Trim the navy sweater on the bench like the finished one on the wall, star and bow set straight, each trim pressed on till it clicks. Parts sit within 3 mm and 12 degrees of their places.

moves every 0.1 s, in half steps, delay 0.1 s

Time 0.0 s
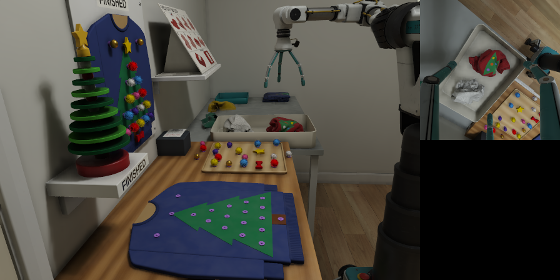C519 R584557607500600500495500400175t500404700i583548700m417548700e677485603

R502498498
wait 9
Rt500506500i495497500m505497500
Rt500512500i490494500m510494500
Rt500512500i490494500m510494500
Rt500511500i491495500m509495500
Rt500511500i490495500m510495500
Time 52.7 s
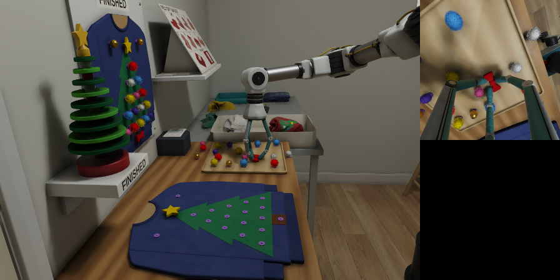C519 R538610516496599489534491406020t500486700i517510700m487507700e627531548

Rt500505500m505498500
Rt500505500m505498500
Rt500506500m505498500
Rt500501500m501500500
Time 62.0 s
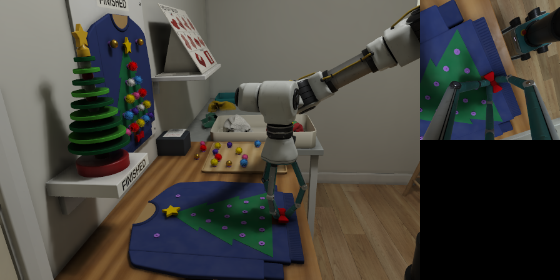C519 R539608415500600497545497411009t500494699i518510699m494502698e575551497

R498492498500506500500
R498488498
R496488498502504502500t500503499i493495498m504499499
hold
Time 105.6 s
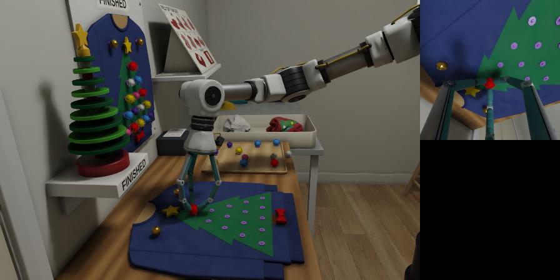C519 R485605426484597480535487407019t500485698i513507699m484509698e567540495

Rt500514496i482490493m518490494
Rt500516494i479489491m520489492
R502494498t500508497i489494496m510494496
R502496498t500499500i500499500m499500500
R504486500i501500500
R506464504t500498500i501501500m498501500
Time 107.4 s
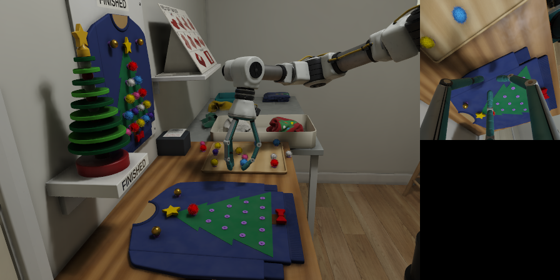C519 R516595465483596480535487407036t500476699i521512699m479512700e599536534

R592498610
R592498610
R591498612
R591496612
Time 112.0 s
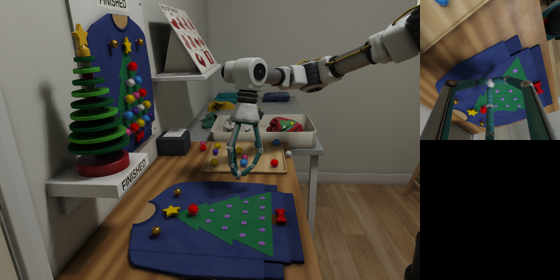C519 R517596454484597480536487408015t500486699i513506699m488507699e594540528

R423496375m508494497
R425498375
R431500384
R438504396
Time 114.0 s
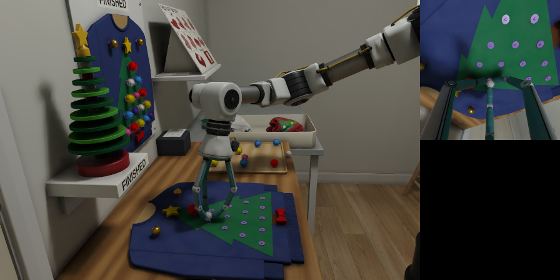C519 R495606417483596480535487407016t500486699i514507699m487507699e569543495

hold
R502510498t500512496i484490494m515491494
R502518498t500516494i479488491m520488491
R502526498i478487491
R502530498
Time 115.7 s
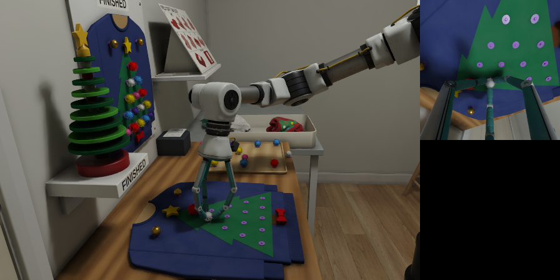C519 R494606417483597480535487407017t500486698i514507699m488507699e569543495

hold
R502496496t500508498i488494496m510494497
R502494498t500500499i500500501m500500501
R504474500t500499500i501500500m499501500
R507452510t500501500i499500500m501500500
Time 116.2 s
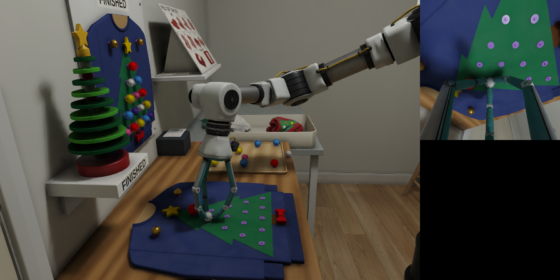C519 R495606417483597480535487407019t500485699i515507700m487507699e569543495

R517440543t500501500i499500499m500500499
R531444578t500495500i503503500m495503500
R543460611t500490501i508505500m491506500
R548476627t500491501i507505500m492505501
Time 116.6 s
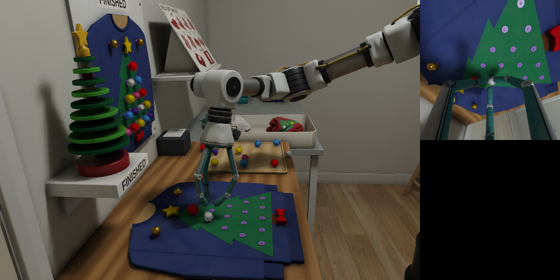C519 R497598423483597480535487407021t500484698i516508699m486508699e570540501

R552490635t500495501
R554496637t500498500
R554498637500498498500
R554498637t500499500
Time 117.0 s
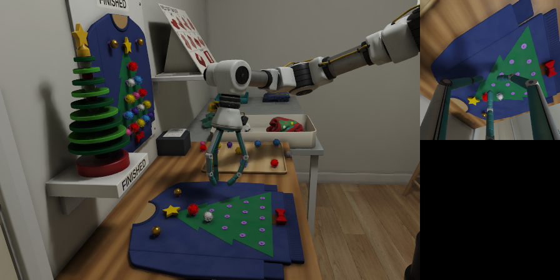C519 R504596445483597480535487407038t500475699i523513699m478513700e582539518

R554498635
R554498635
R554498635
R554498637
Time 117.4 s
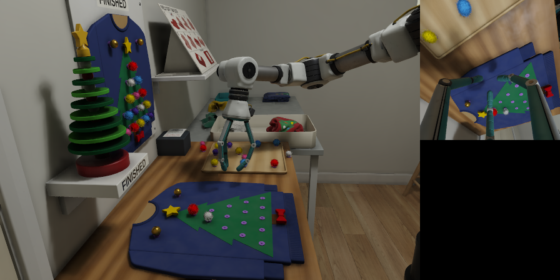C519 R512595465483597480535487407039t500474699i523513699m478513700e597537533

R552500637
R550504633
R545516617
R536528594
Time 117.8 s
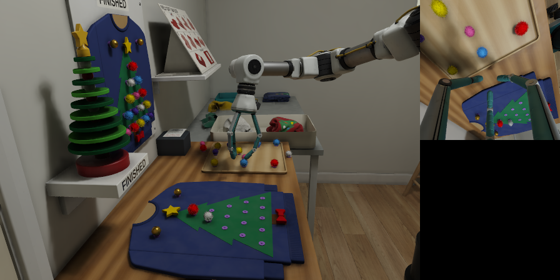C519 R521596490484597480536487408039t500474699i523513699m478513700e613532543

R524538560
R514540531
R507528510
hold
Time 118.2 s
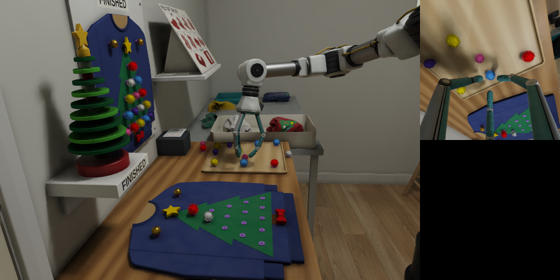C519 R526601503484597480536486408039t500474699i523513699m478513700e622530547

R502504498
hold
hold
hold
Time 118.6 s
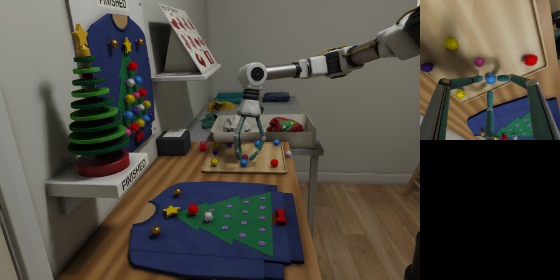C519 R526604503484597480536487407039t500474699i523513699m478513700e623531547

R502508496t500501500i498499500m502499500
R504518496t500506499i493496498m508496498
R506522496t500505500i496498500m504498500
R504516496t500508500i497498500m504498500
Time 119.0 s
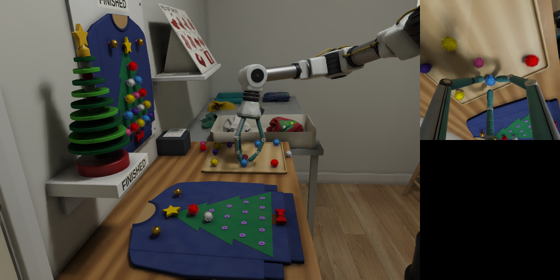C519 R527605503484597480536487407033t500476699i520511699m481511699e623531546

Rt500503501i498499501m502498501
R502502498t500504500i497498500m504498500
Rt500499500i496498500m499500500
Rt500504499i497498499m504498499
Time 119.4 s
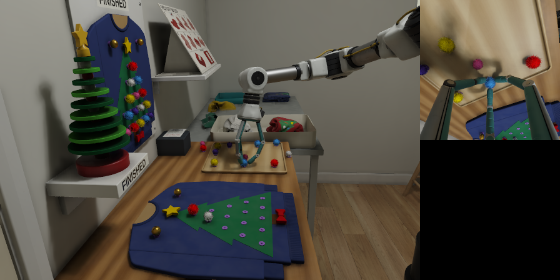C519 R527607503484597480536487407024t500482700i517510699m484509700e623532546

Rt500508497i492495497m510494496
Rt500507498i494496498m509495497
R500486496i494496498
R500462494t500505499
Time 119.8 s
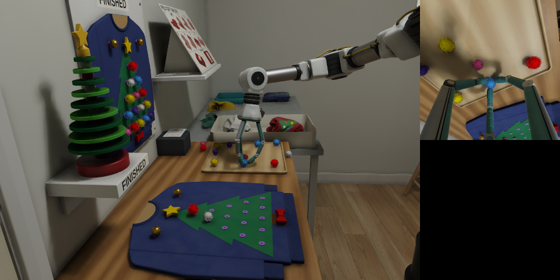C519 R527608503484597480536487407022t500484699i516509699m485509699e623532546

R491440475i493496498
R479430445
R465440410
R455460385
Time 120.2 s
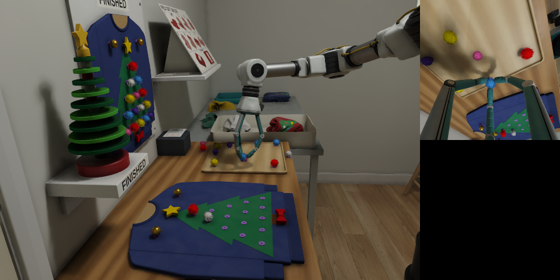C519 R526600500484597480535487407021t500484699i516509699m485509699e621531546

R450478371
R446488365
R446494363
R446496363
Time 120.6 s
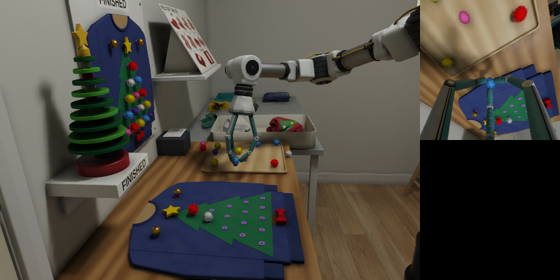C519 R518596481484597480536487407021t500484699i515509699m485509699e606535539

R446496363
R448498363
R446498365
R448498365
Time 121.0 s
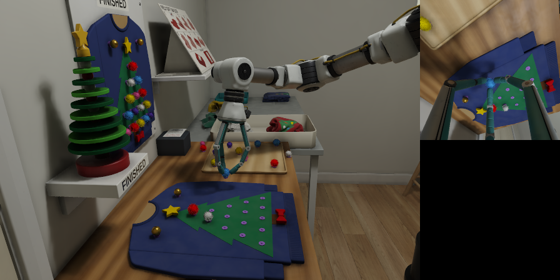C519 R507595456484597480535487407021t500484699i515509699m486508699e590538526

R452498373
R457500387
R467506410500502502500
R478514437
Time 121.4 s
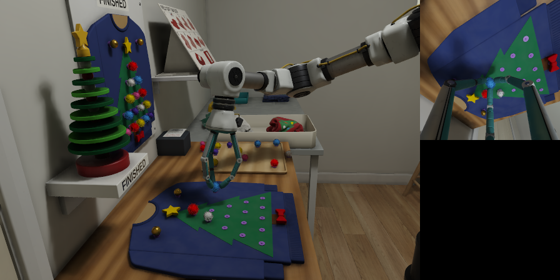C519 R499596436484597480536487407020t500484699i515509699m486508699e577540511

R488516461
hold
hold
hold
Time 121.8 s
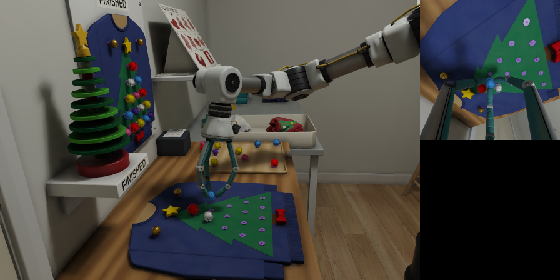C519 R497598430484597480535487407021t500484699i515509699m486508699e573541505

hold
R502516496
R502532496
R502538496
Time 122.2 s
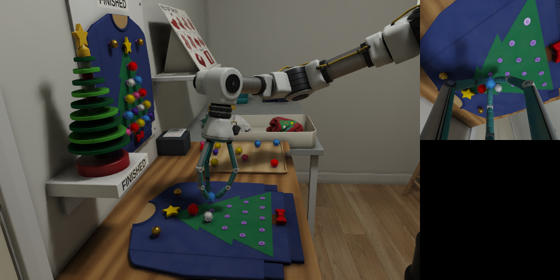C519 R497600430483597480535487407022t500484699i516509699m485509699e573541505

R500530498
R500520498
R502514498
R502508498
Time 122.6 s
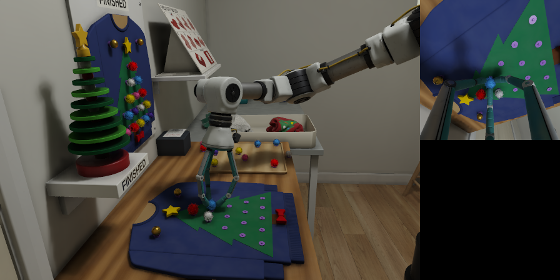C519 R497605430483597480535487407022t500484699i516509699m485508699e574544504

R502508498i491495497m508496498
Rt500507498i490494496m509495497
Ri489493496m510495497
hold
Ri489494496
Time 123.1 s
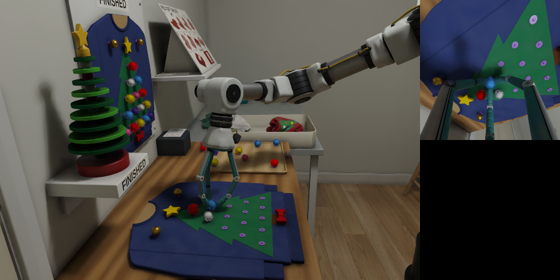C519 R497605430483596480535487407021t500484699i516509699m485508699e574544504

R500510496t500512496i483490494m516491495
R500516496t500516494i479488491m521489492
R502522496t500516494i478487491
R502530498m521488492
R502532498
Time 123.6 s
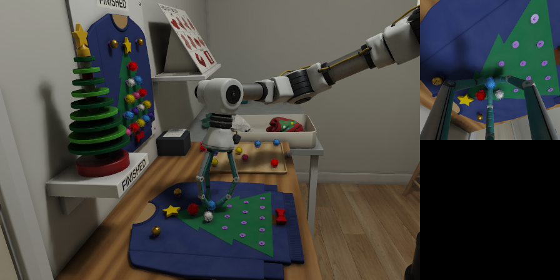C519 R497605430483596480535487407020t500485698i516509698m486508698e574544504

hold
hold
hold
R502516496
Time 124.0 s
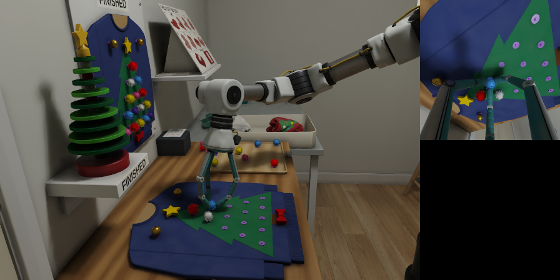C519 R497606430482596479535486407020t500485698i516509698m486508698e574544504

R502504496t500516495i479488492
R502496496
R502490496
hold
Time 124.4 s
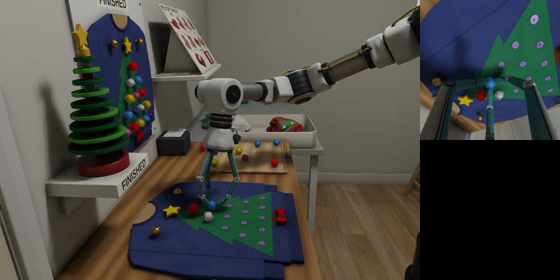C519 R497605430483596480535487407020t500485698i516509698m486508698e574544504

R502492496
Rt500514496i481491493m517490494
Rt500516495i479490492m519489493
Ri478489492m521489492
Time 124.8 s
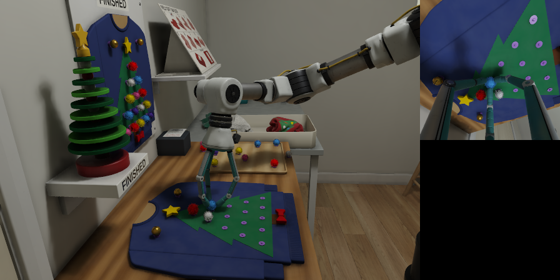C519 R497605430483597480535487407020t500484698i516508699m486507698e574544504

hold
Rt500509497i489495496m510494496
R502496496t500499500i499500500m499500500
R502486500i501500500
R502464504t500499500i501501500m498501500
R502450528i499500499m500501500
R504448566502504500500t500496500i502502500m496503500
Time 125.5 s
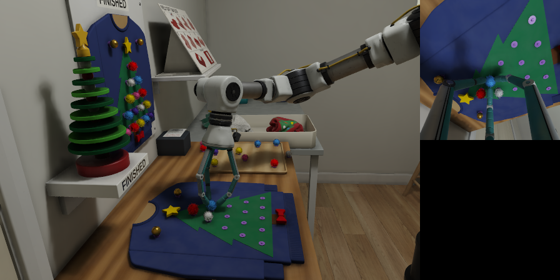C519 R497604430483597480535487407023t500483699i518509699m485508698e574543505

R508458603500506500500t500492501i505504501m493504501
R508474627500508500500
R510488639500508500500t500496501m496502501
R509494643500508500500i501501500m498501500
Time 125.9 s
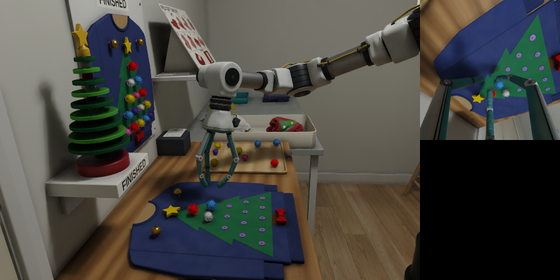C519 R497596444482596481532487406036t500475699i522512700m479512699e578539514

R507496643500508500500t500499500m499501500
R507496643500510500500
R507498643502510498500
R507498643502510500500
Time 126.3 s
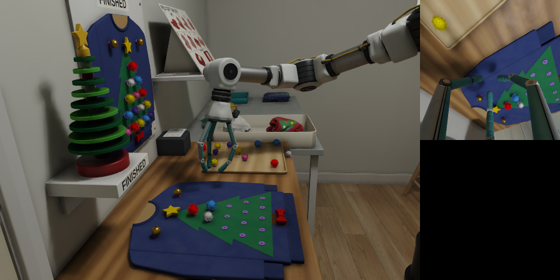C519 R498595468482596481528487405039t500474700i523513700m477513699e588537525

R507500643502508500500
R510502641500508500500
R508510631500508500500
R508524609500508500500
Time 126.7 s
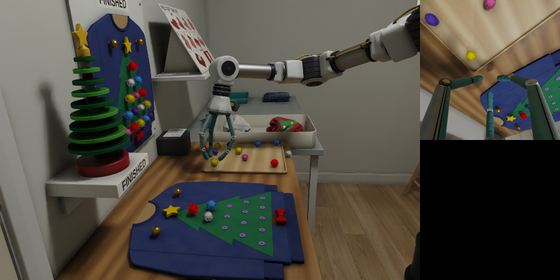C519 R499596491481597482523487404040t500474700i523513700m477513699e597534533

R505534578
R503540544
R503534520
hold
